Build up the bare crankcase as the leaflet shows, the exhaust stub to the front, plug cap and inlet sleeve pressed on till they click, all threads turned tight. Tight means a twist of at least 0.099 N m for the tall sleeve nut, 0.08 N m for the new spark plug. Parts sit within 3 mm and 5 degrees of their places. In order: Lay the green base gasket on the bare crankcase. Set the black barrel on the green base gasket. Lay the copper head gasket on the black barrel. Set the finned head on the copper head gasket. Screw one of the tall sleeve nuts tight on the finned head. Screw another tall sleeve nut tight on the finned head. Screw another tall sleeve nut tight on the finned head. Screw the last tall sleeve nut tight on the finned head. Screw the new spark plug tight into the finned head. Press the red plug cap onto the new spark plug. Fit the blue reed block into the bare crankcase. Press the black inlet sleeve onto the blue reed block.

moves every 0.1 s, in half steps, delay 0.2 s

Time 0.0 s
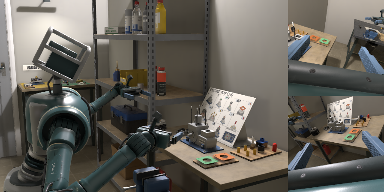C510 R519583542545507589588510454110e435616465 L498579702561507421420502439110e407613716

hold
L504498503501494506500
L510494506505484515500
L514488511510472529500
L520484514510462539500
L521482516510458539500
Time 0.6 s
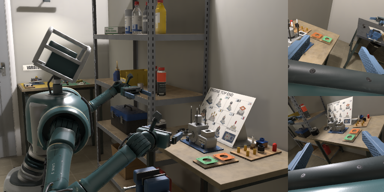C510 R519583542545507589588510454110e435616465 L500579703566513426426497433110e405611717

L521484516510458538500
L520486517510460533500e486416513
L519488520508460530500e510456506
L517488521507460528500e535492503
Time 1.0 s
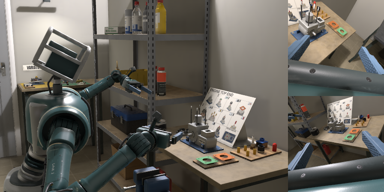C510 R519583542545507589588510454110e435616465 L504575706577539450452484414110e397592722

L519490520507456528500
L522486523508448530500
L524484526510442529500
L523484529512440525500
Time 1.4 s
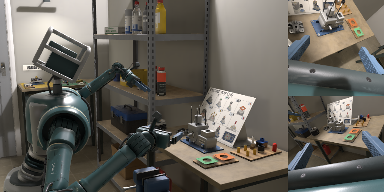C510 R519583542545507589588510454110e435616465 L508573711578558477485482403110e404588723

L523488529513438522500
L521494530513438518500
L517500525512446514500
L509506518510458511500
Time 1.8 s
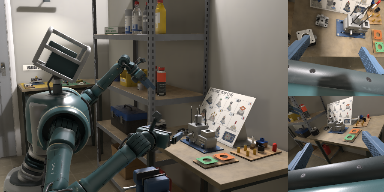C510 R519583542545507589588510454110e435616465 L513570717568572516531492405110e423585721

L503508510507474505500
L500506504505488502500
hold
L502502499500500500500
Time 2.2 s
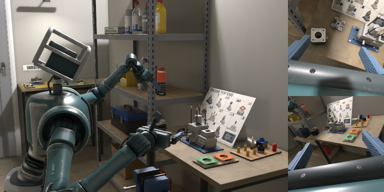C510 R519583542545507589588510454110e435616465 L514571720556574538556500417110e433583718

hold
B501500497
L500500500 B504501487
B508502471
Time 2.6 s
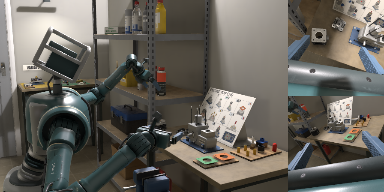C510 R519583542545507589588510454110e435616465 L515572720556574538556500417110e433583718

B513502456
B517503444
B520503435
B521503430
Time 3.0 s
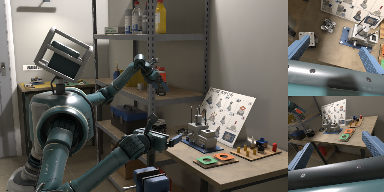C510 R518583533554507584583510446110e429616464 L531572710559574532547500412110e446583716

B521503430
B520503433
B518503440
B515503451
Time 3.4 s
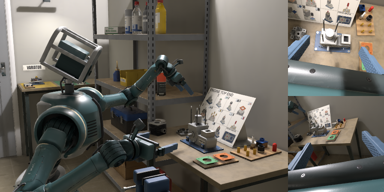C510 R513583513570507571571510430110e412616465 L562572684564574519528500404110e479583708

B510502465
B505501482
hold
hold
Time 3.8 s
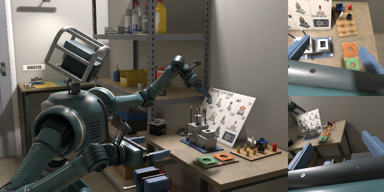C510 R508583502579507561561510421110e400616467 L579572665566574511515500401110e503583698

hold
L500500500
hold
hold
L496522482500496500490
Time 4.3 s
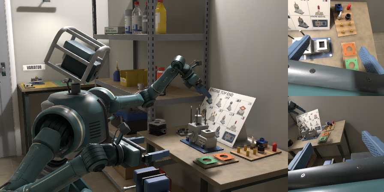C510 R508583501579507561561510421110e399616468 L579572665566574510515500401110e504583697

L490546462500494500500
L487570446501492497500
L485584438501488497500
L485592434501486497500
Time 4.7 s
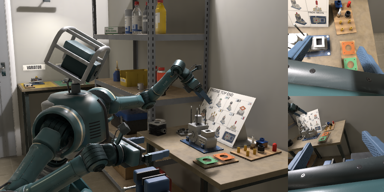C510 R508583501579507561560510421110e399616468 L578578659566574512518500402100e504585697

L485592434501488497500e511524481
L483594435501488497500e510516484
L484594436501488497500e515514477
L484596436501488497500e519516471
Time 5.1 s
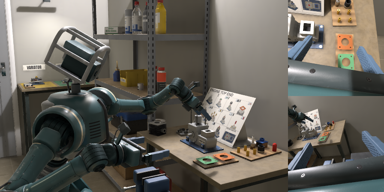C510 R508583501579507561560510421110e399616468 L575598645566572519527501404100e506592694

L484594436501488497500e524506463
L488592439499488498500e525502461
L490590443499488498500e528494457
L492576457501490497500e523500460
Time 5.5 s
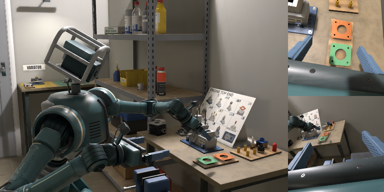C510 R508583502579507561560510421110e399616468 L572618631566571526536501407100e510595688

L498556472501494497500e516500470
L500530487e508498485
L500510496
hold
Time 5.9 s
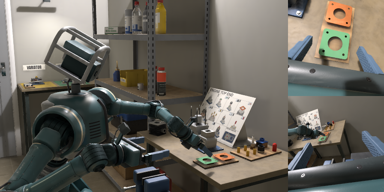C510 R508583501579507561560510421110e399616468 L571633623565569530542500409100e515594679

hold
L506512504
L512524507500500500491
L518532509
L520534508
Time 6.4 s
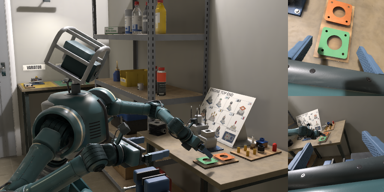C510 R508583501579507561560510421110e399616468 L572635623565570530542500409100e515595679

L517530507
L512524507
L506512504
hold
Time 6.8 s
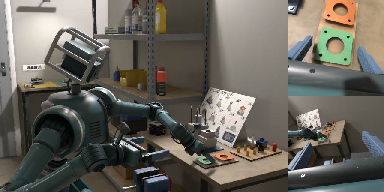C510 R508583501579507561560510421110e399616468 L575641625565570530542500409099e515597679

hold
L500500500500500500486
hold
hold
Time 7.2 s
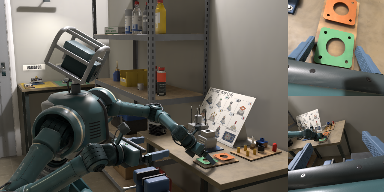C510 R508583501579507561560510421110e399616468 L576643625565569530542500409091e514598679

hold
hold
L500500500500500500497
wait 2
L501478502
L500452509
L502426526
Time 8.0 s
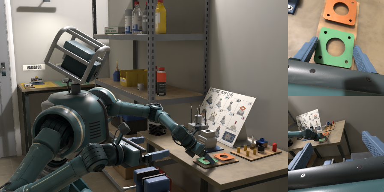C510 R508583501579507561560510421110e399616468 L576643625565569530542500409079e514598679

L502412546
L503408565
L502410577e466454559
L500414582e460458560
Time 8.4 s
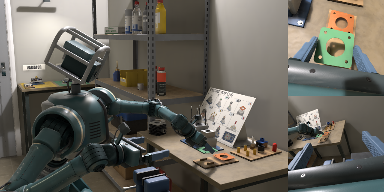C510 R508583501579507561561510421110e399616468 L576626633565569530542500409079e511590687

L501416584e457464557
L501420584e458466550
L500420587500498500500e456472546
L500422591
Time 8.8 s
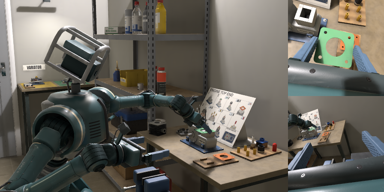C510 R508583501579507561561510421110e399616468 L576610648565569530542500409079e505583697

L502430595
L504444603
L506460608
L506482613
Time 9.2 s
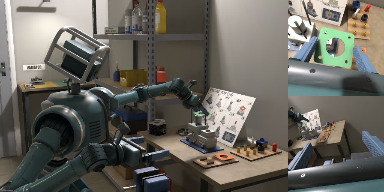C510 R508583501579507561561510421110e399615468 L576594667565569530542500409079e495578706

L508500607
L507512588
L506518562
L502512532
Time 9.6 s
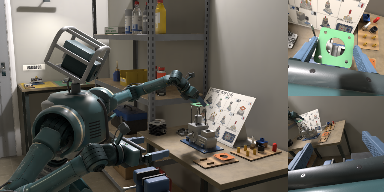C510 R508583502579507561561510421110e399616468 L577589691565570530542500409079e483578713

hold
hold
hold
L499504498
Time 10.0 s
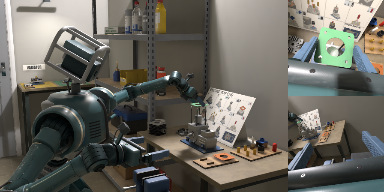C510 R508583501579507561560510421110e399615468 L578591699565569530542500409079e479579715

L499508498
L497510499
L497510499
L498510501
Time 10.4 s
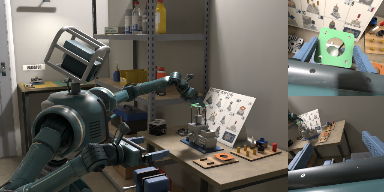C510 R508583501579507561560510421110e399615468 L578592699565569531542500409079e479579715

L500510500
L500510500
L500510500
L500508500
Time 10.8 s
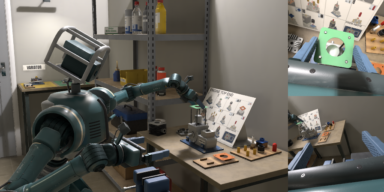C510 R508583501579507561560510421110e399615468 L577594699565569531542500409079e478579716

hold
hold
hold
L500520500
L500542500
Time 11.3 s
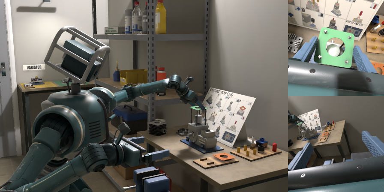C510 R508583501579507561560510421110e399615468 L577596699565569531542500409079e478579716

L500558500
L500564500
L500566500
L500562500
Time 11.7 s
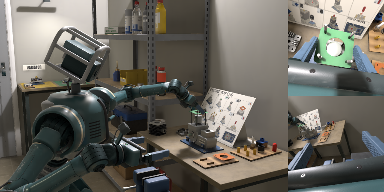C510 R508583501579507561560510421110e399615468 L577603699565569531542500409079e476580716

L500546500
L497532499
hold
L500504500
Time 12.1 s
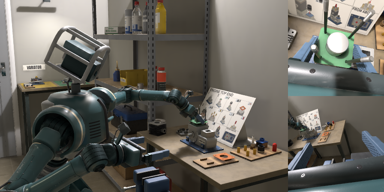C510 R508583501579507561560510421110e399615468 L578616699565569531542500409079e475581717

L500502500
hold
L500502500501500502515
hold
hold
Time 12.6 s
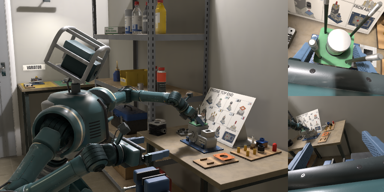C510 R508583501579507561560510421110e399615468 L577617699565569530542500409079e475581717

hold
L497496499
L488484495
L474470488
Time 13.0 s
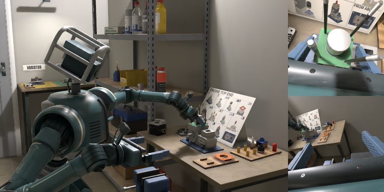C510 R508583501579507561560510421110e399615468 L577618699565570531542500409094e475581717

L457454481
L446446482500500500516
L432448498
L424458522e427490520
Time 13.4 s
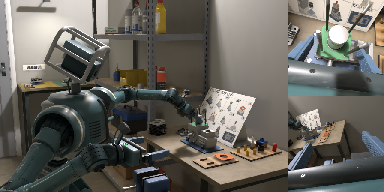C510 R508583502579507561560510421110e399615468 L572612696565570531542500409094e472580718

L427478556e407494519
L437502580496496502500e402500515
L446518589482476504500e425498506
L450524585469454509500
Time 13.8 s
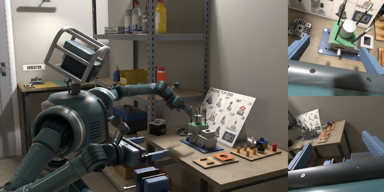C510 R508583501579507561561510421110e399616468 L557603701565569531542501409110e457578721

L456528573458434514500
L461526561454422516500
L466524553459414516500
L466524548465408515500
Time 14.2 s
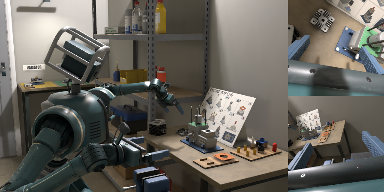C510 R508583501579507561561510421110e399616468 L546608718551579533568486428110e447578722

L465524546470406517500
L465524546477406516500
L466524544486406516500
L466526544494406519500
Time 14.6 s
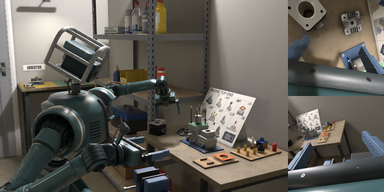C510 R508583501579507561560510421110e399616468 L538613729519593531598483491110e455578722

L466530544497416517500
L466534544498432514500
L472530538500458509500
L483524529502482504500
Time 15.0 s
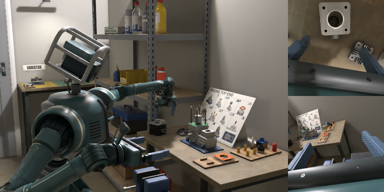C510 R508583501579507561560510421110e399616468 L531619739487596525584497555110e464579720

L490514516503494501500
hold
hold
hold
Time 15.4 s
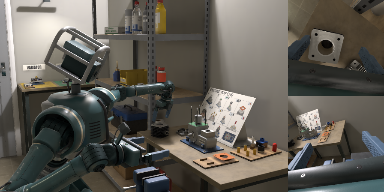C510 R508583501579507561560510421110e399616468 L526624745478595522570500571110e465579720

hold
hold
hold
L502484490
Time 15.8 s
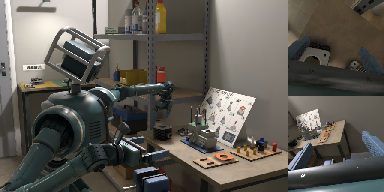C510 R508583501579507561560510421110e399616468 L526624745478595522570500571110e464579720

L506472477
L516474452500502500500
L521486429
L522502418
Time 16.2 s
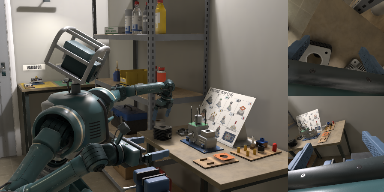C510 R508583502579507561560510421110e399616468 L527621743478595522571500571110e465579720

L521514421498502501500
L516524437
L508524458
L502516481500500500500
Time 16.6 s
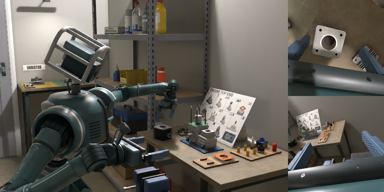C510 R508583501579507561560510421110e399616468 L532621727478595522572500570110e469580719

L500506496
hold
L500500500
L500502500
